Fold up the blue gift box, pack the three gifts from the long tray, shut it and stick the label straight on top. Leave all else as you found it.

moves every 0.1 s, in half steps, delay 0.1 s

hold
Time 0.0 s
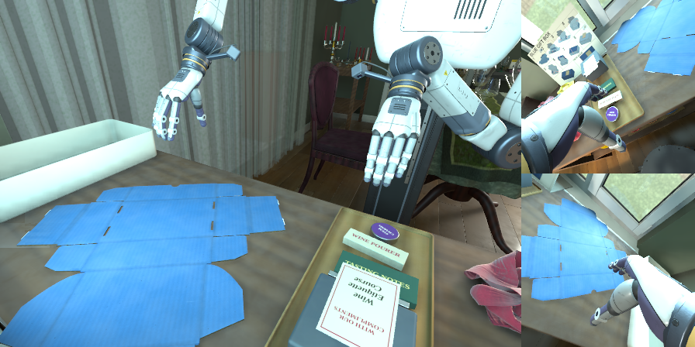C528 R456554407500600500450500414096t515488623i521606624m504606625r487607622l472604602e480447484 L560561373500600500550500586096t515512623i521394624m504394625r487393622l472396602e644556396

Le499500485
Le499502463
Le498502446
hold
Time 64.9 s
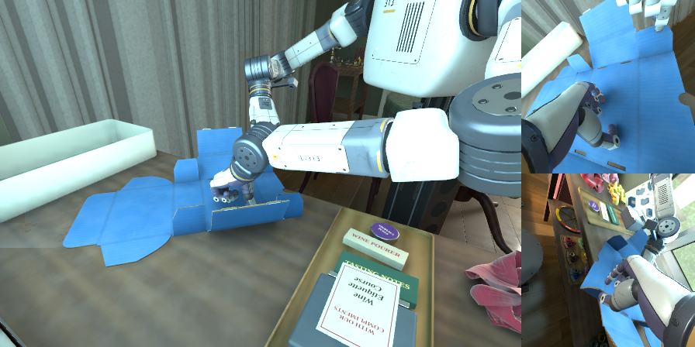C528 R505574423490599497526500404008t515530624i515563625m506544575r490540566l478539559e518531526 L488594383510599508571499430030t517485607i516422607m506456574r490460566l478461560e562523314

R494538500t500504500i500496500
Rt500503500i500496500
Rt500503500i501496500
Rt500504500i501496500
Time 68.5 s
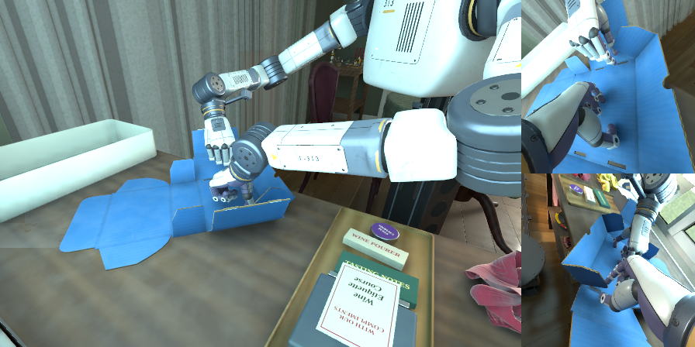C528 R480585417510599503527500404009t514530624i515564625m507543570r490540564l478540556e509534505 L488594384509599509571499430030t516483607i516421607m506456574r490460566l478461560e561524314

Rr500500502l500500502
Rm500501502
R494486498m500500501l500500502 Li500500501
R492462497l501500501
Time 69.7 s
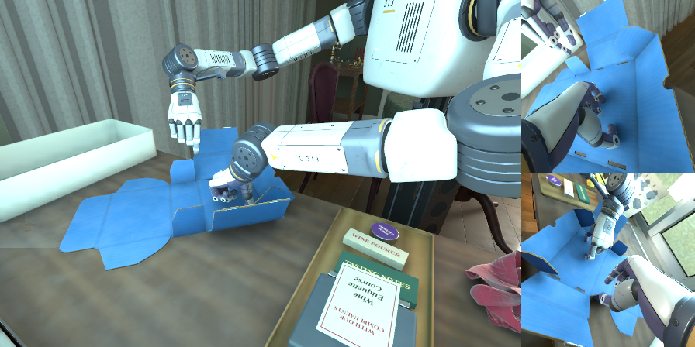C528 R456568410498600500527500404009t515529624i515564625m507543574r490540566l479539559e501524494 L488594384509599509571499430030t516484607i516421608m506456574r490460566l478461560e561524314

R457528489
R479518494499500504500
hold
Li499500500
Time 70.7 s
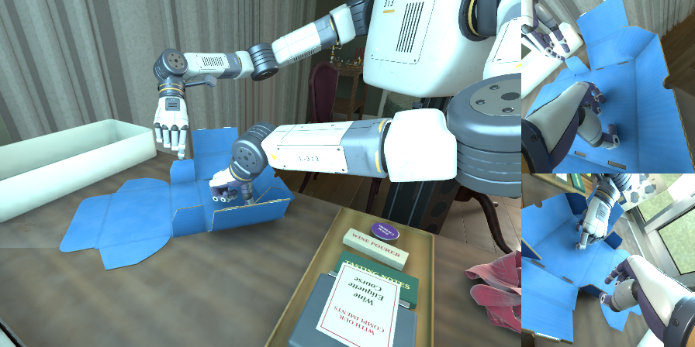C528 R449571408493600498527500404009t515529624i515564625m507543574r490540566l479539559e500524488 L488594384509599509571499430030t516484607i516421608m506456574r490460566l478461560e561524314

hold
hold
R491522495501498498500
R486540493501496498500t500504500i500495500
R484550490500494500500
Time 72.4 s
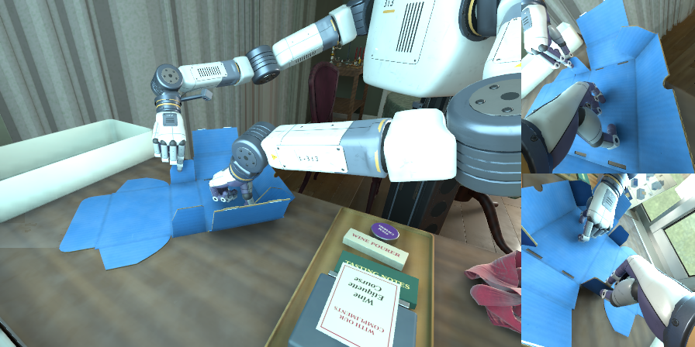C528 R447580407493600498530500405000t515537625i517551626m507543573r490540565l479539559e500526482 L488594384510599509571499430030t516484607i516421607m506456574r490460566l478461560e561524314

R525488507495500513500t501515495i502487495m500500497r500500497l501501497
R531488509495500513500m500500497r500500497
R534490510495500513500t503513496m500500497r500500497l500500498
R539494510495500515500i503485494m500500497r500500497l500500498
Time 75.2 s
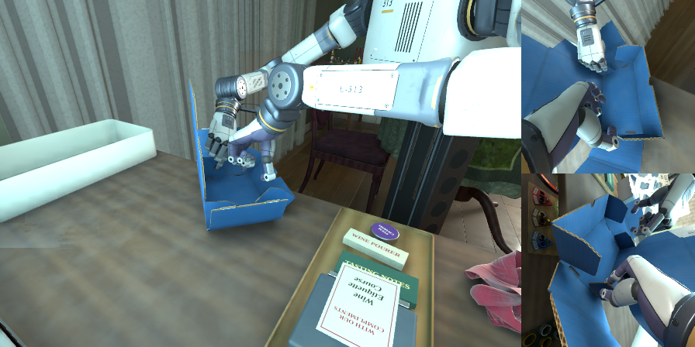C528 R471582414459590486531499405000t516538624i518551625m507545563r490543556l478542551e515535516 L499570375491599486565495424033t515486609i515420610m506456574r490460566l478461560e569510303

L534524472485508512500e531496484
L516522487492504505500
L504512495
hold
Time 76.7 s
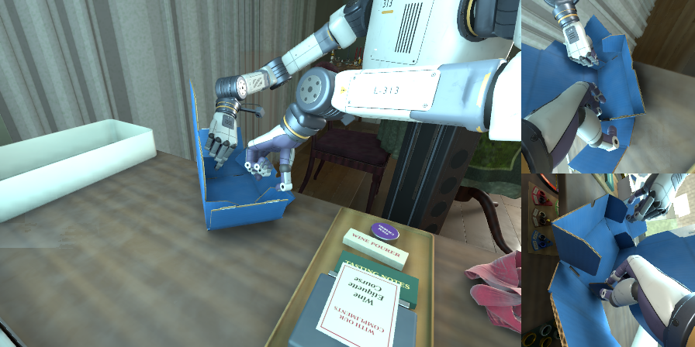C528 R471582414459590486530499405000t516538624i518551626m507545563r490543556l478542551e515535516 L505572370484596477562492422033t515486609i515420610m506456574r490460566l478461560e577508299

Lt502499501i500499501
Lt523488504i500486504m500500511r500501503
Lt546467498i502463502m498479541r499495528l501501509
Lt552446484i506451495m497430548r495459553l494484537
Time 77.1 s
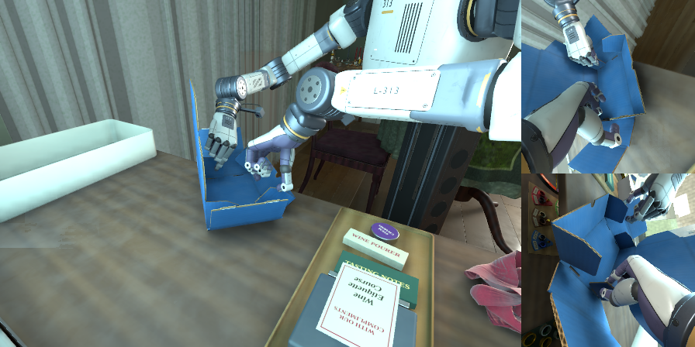C528 R471582414459590486531499405000t516539624i518551626m507545563r490543556l478542551e515535516 L505572370484596477562492422032t528481613i515411613m506457581r490461568l478461560e577508299

Lt532434469i508454483m499397519r493414540l483444541
Lt500438463i509476487m500415491r492402503l480420517
Lt485460475i507489491r497434480l485433490
Lt487482488i504497497l494475488
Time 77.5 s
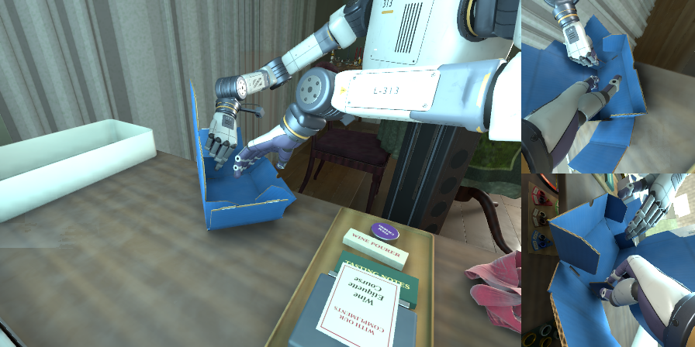C528 R471582414459590486531499405000t516539624i518552626m507545563r490543556l478542551e515535516 L505572370484596477562492422034t570408579i524360601m504356612r482370611l461397601e577508299

Li500511507m501505503r501496496l497494494
Lt502502502i498536514m501527512r502515509l500505503
Lt502504504i497553507m501550509r503540514l505520508
Lt504506506i498545497m500552498r503549507l509539505
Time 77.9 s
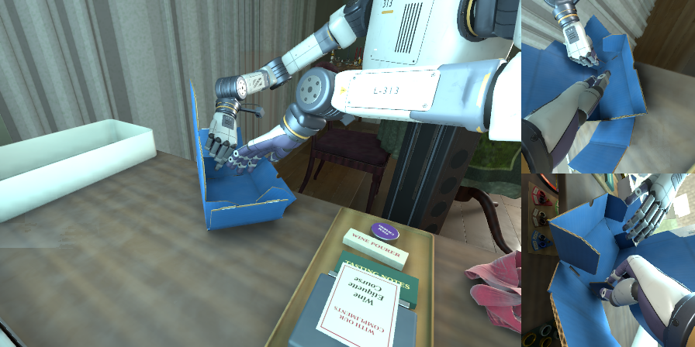C528 R471582414459590486531499405000t516539624i518552626m507545563r490543556l478542551e515535516 L505572370484596477562492422000t561399575i524394613m505380619r484376611l459390595e577508299

Li499524494m500534494r503546495l509540497
Lt503503502i500508497m500514495l505526493
Lt501501501i500503498m500505497l502510495
Lm500503498l501503498
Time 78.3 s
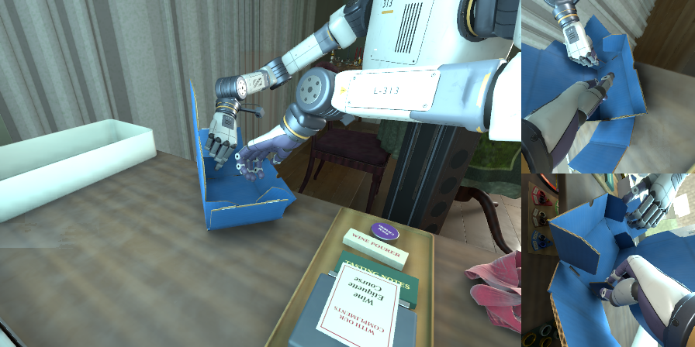C528 R471582414459590486531499405000t516539624i518552626m507545563r490543556l478542551e515535516 L505572370484596477562492422000t564404579i523418606m505414613r487420606l468430593e577508299

L503494497497500503500
L514480490488504510500
L531474479479508518500
L545482470473510522500
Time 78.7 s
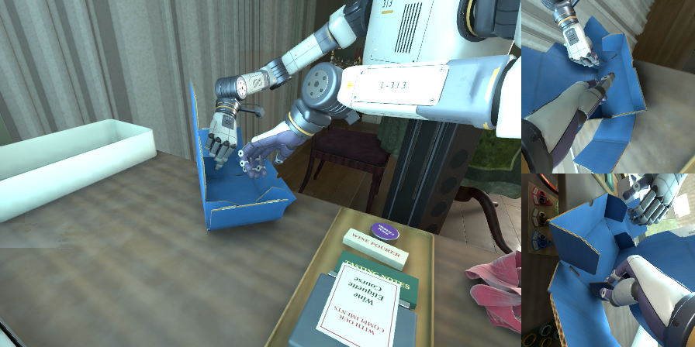C528 R471582414459590486531499405000t516539624i518552626m507545563r490543556l478542551e515535516 L506570369479594473561490421000t565404580i523419605m505416611r487421606l469431591e578508298

L554496462470510523500
L555504460471510521500
L545508465476508519500
L516514478
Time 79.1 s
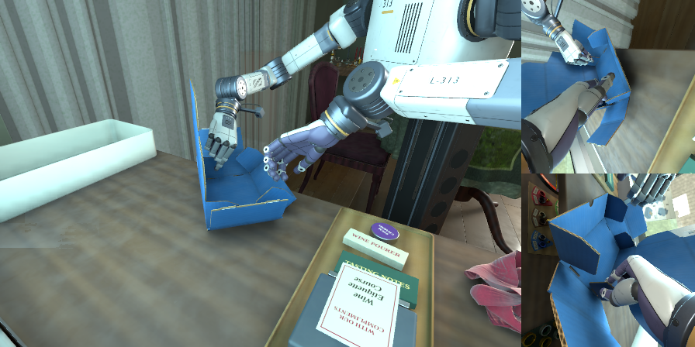C528 R471582414459590486531499405000t516539624i518552626m507545563r490543556l478542551e515535516 L517568361463582457557484420000t565404580i523419605m505416611r487421606l469431591e589507294

L491520490
L481520495501500496500
L482516496
L488510498501500496500
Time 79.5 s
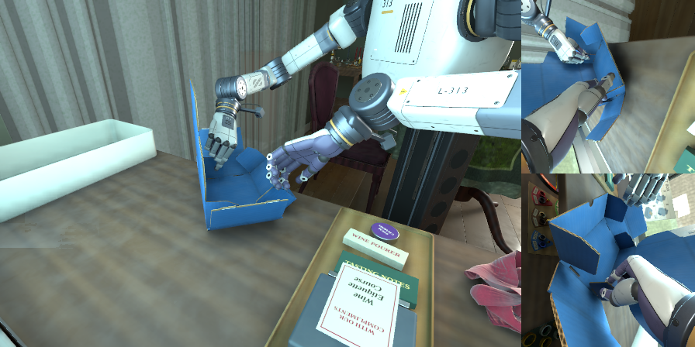C528 R471582414459590486531499405000t516539624i518552626m507545563r490543556l478542551e515535516 L516571358461580455557482420000t565404580i523419605m505416611r487421606l469431591e592508294

L488508498500500494500
L484506496502500490500
L475506493504500482500
L464508487506500472500
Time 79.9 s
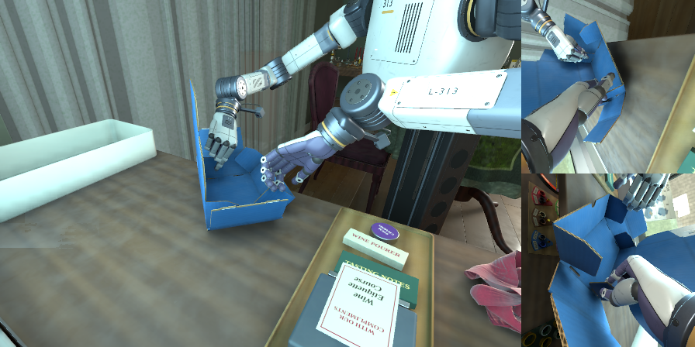C528 R471582414459590486531499405000t516539624i518552626m507545563r490543556l478542551e515535516 L513572358464582456556481419000t565404580i523419605m504417610r487421606l469431591e590508294

L454508485509500465500m501498501
L450512484508500460500i500500501
L450518486508500460500m501498501e435480521
L454522487508500460500
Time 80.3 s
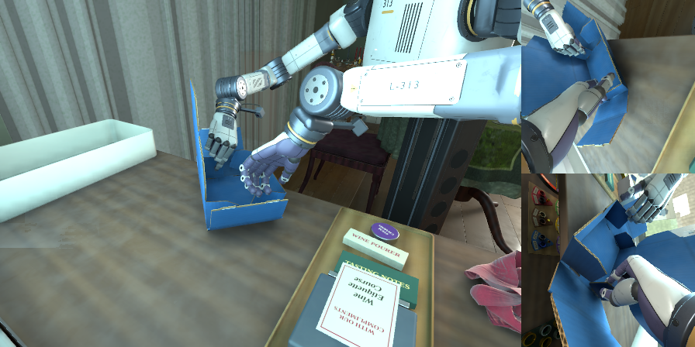C528 R471582414459590486530499405000t516539624i518552626m507545563r490543556l478542551e515535516 L506573356484591462551474418000t565404580i523420604m505415611r487421606l469431591e581504296

L460524487507500462500m500501500
L471524492509500465500i501498502
L483520494508500467500
L493518495506500466500
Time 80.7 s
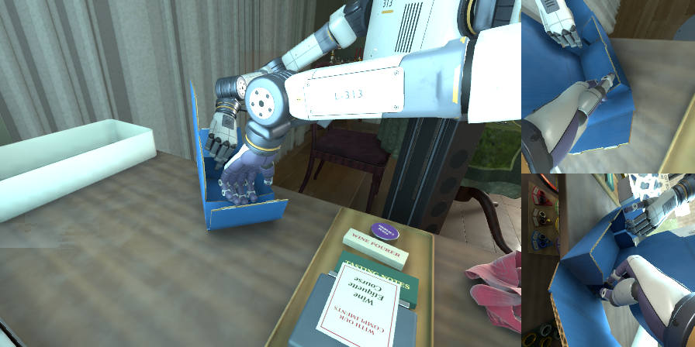C528 R471582414459590486531499405000t516539624i518552626m507545563r490543556l478542551e515535516 L499576354506595469544469416000t565404580i523421604m505416612r487421606l469431591e569503301

L497518497504500472500
Li500497502
L501518496498500493500i500497502
L504516495
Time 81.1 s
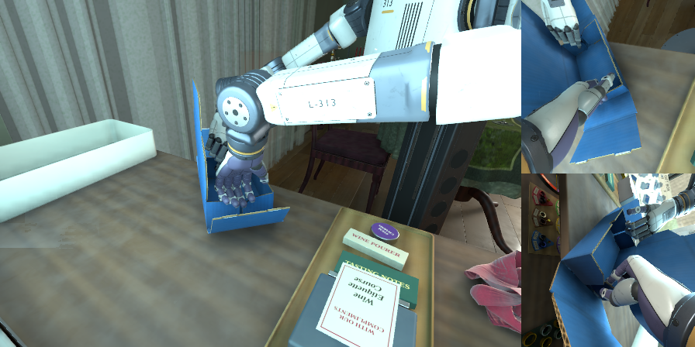C528 R471583414459590486531499405000t516539624i518552626m507545563r490543556l478542551e515535516 L499577355519594473539468414000t565404580i523421605m505416612r488423605l469431591e563504305

hold
R496502499 Lr499498501
R498502499500500500500 Li501497502
Lr498498501
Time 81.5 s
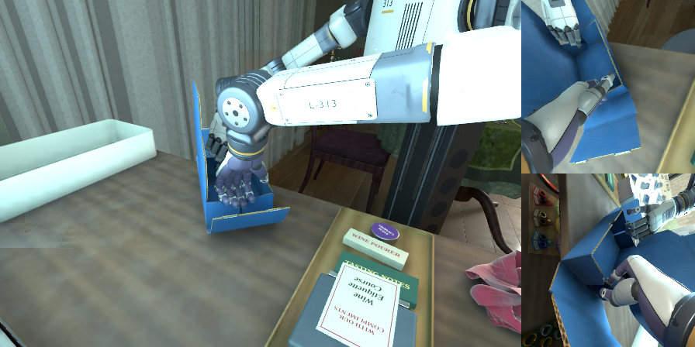C528 R471583414459590486531500405000t516539624i518552626m507545563r490543556l478542551e515535516 L499577355519595474539468414000t565404580i523420605m505416612r488423605l469431591e564504304

Lr498498502
R496504499t502513495
Rt501507498i500494498
Rt500499500i500501500
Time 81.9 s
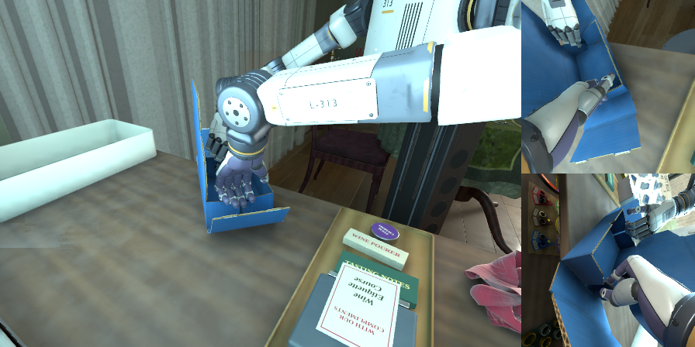C528 R471583414459590486531499405000t516539624i517552626m507545563r490543556l478542551e515535517 L499577355519595474539468414000t565404580i523420605m505416612r487422606l469431591e564504304

Rt500498500i500502500
Rt500495500i500504500
Rt500489500i499513500m500499503r500498502l500499502 Li501497501r498498501
Ri498512499m500500506r500499504l501498503
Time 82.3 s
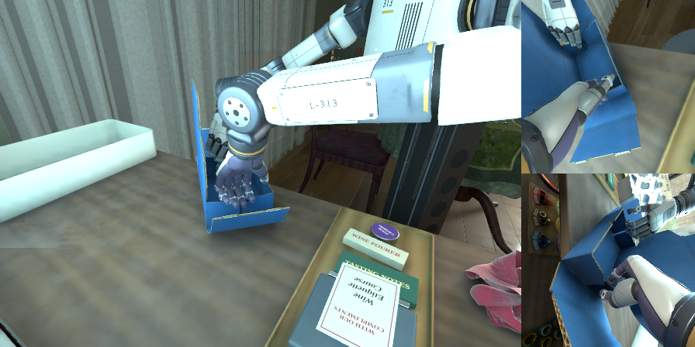C528 R471583414459590486531499405000t516535624i517555626m507545563r490543556l478542551e515536516 L499577355519595474539468414000t565404580i523420605m505416612r487422606l469431591e564504304

Rt499496500i498508499m500499507r500498507l501498505
Ri499502500m500500504l500499503 L502518494r498497500
Rm500500502r500499503
Rt500501500m499500502r500500502l500500502 Li501499501
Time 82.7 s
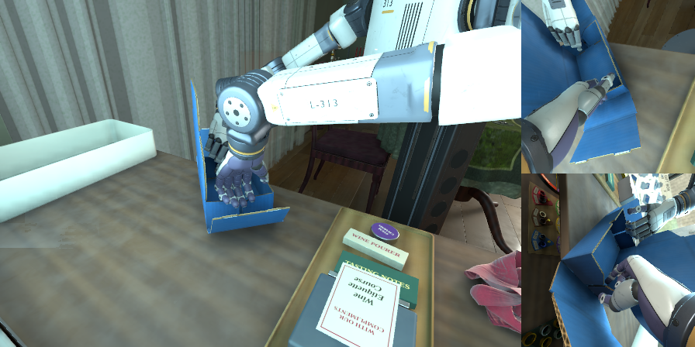C528 R471583414459590486531499405011t515529624i515565625m507544570r490541562l478540556e515536516 L499577354518595474539468414000t565404580i523419605m505416612r487422606l469431591e564504304

R498488499r500500502 Lr499497501
R500470500503500499500t500499500i500501500m500500502r500500502
R501446504501500496500t500498500i499502500m500500502r500500502l500500502 Li501499501
R500428511496498492500t500499500i499500500m500500502
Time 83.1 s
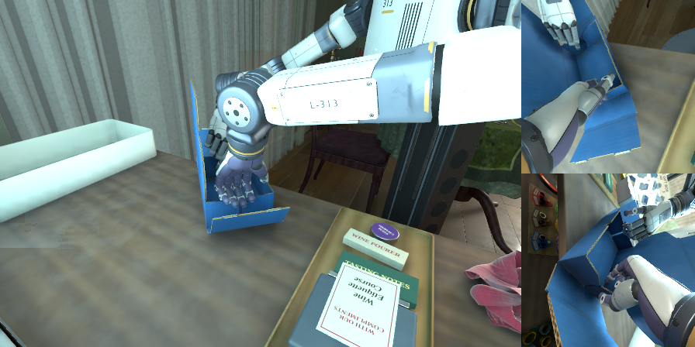C528 R471579414459590487531500405011t515529624i515565626m506544572r490541564l478540557e514535517 L499577354518595474539468414000t565404580i523419605m505416612r487422605l469431591e564504304

R497416526491498484500t500492500i499507500r500499501 L503518497i501499501r499497502
R491414542486496476500t500496500i500504500m500500501l501500501 L503518499
R485424558482496468500t500491500i500508500 L502518501i500499501
R482442572482496468500 L501518503i500499501
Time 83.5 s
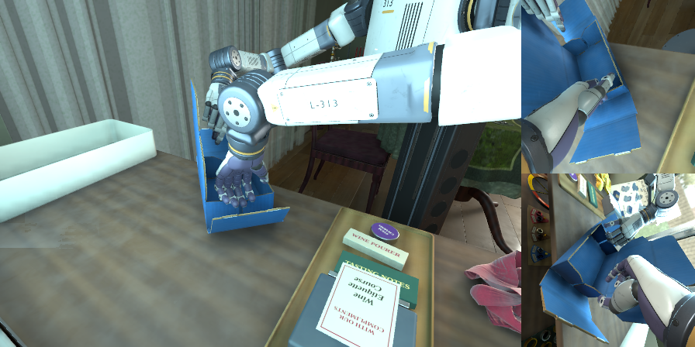C528 R471562420471593479532489406019t515523624i515571626m506544574r490540566l478539559e513528522 L499577355518595474539468414000t565404580i524420605m505416612r487421606l469431591e564504304

R481464587483496466500 L501518503
R481482598481496465500 L499518502r498499501
R481504598481496465500
R484526590482496468500
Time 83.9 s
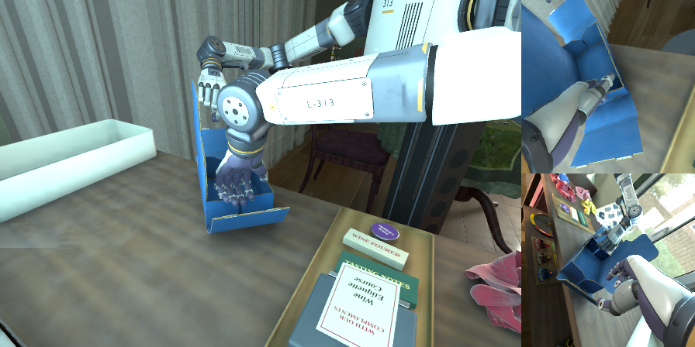C528 R468555441496594465529468410026t515518624i515575626m506544574r490540566l479539559e519525532 L498577356518595474539468414000t565404580i523420605m505416612r487422606l469431591e563504305

R487542572485496471500
R488548549487498476500 L502518494
R492538529493498485500
R496520511 Li500498502
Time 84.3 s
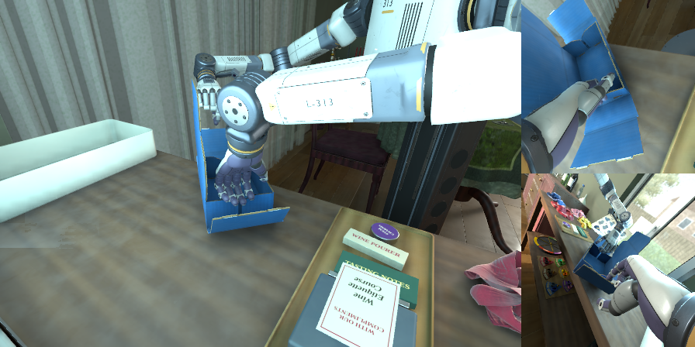C528 R467562451511590457524455414026t515518624i515575626m506544574r490540566l479539559e521527533 L498577356518595474539468414000t565404580i523420605m505416612r487422606l469431591e563504305

R497506501
hold
hold
Lr499498500
Li501498501
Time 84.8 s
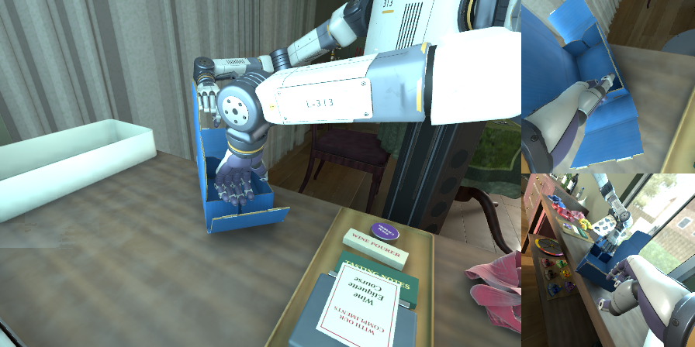C528 R467563452512589457524455414026t515518624i515575626m506544574r490540566l479539559e521528532 L498577356518595474539468414000t565404580i523420605m505416612r487422606l469431591e563504305

R498500499
hold
R498500499
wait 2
R499526496496500499500e501506496
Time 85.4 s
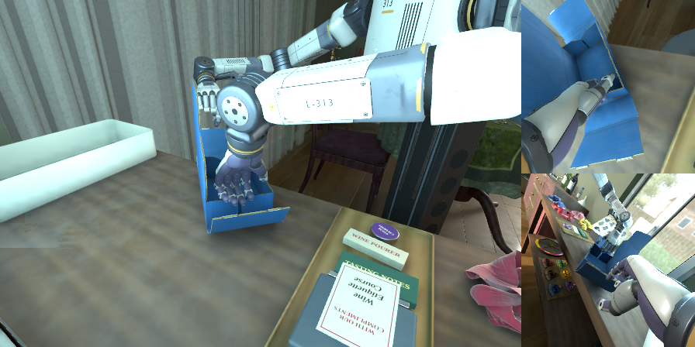C528 R467563452512589457524455414026t515518624i515575626m506544574r490540566l479539559e521528533 L498577356518595474539468414000t565404580i523419605m505416612r487422605l469431591e563504305

R502548488494500498500 Lr498499502
R508544471495500496500
R509518457496500499500t500499500i500502500
R511496447496500499500 Li501499501
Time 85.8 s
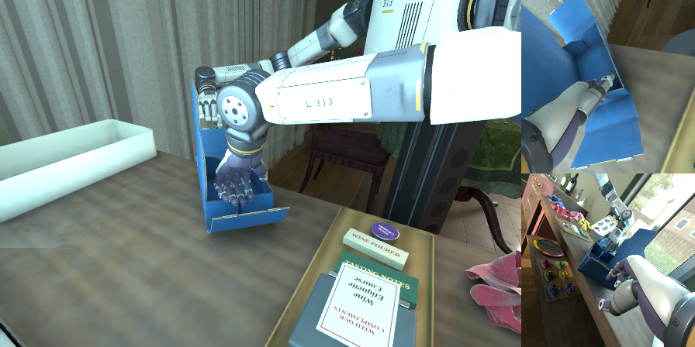C528 R468569449514588454524452415026t515518624i515575626m506544574r490540566l479539559e522531531 L498577356518595474539468414000t565404580i523419605m505416612r487423606l469431591e563504305

R512486443492500497500t500496500i500504500
R513482441489500496500i500504499 Lr499497501
R512486443484500496500t500496500i500505499
R513492441482500496500i500505499e499520478
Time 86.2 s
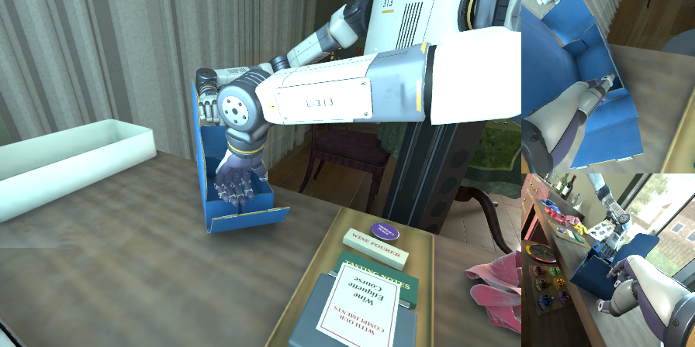C528 R472566436515584448523446419032t514514624i515579625m506544574r490540566l479539559e521535526 L498577356518595474539468414000t565404580i523420605m505416612r487422606l469431591e563504305

R513500441482500496500t500497500i500505500
R512510445485500495500 Li500499501
R510516450487500495500t500498500i500504500
R509522457491500497500
